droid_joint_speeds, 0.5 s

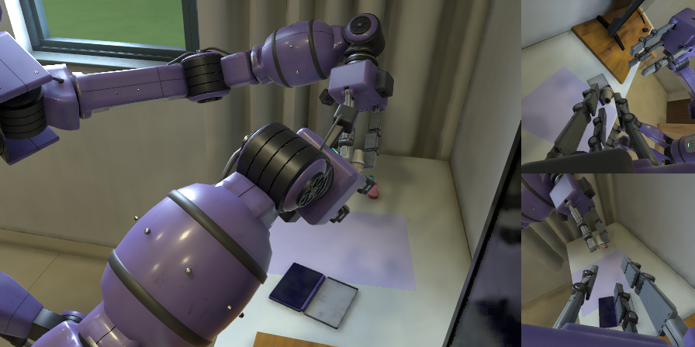R joints 111 49 -37 83 -86 68 6, 742 97 224, 22 78 -58, 79 -49 -36, 39. L joints 108 67 -33 49 120 -100 -13, 755 237 196, 1 -80 -60, -50 -52 69, 23. Torso joints 211. Camera 751 -469 608, -18 82 -55, 98 22 0

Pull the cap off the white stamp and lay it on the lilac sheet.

[-0.20, -0.09, 0.30, -0.08, 0.36, -0.21, -0.02, 0.70, -0.16, -0.09, 0.31, 0.01, 0.39, 0.03, -0.05, 0.87, 0.000]
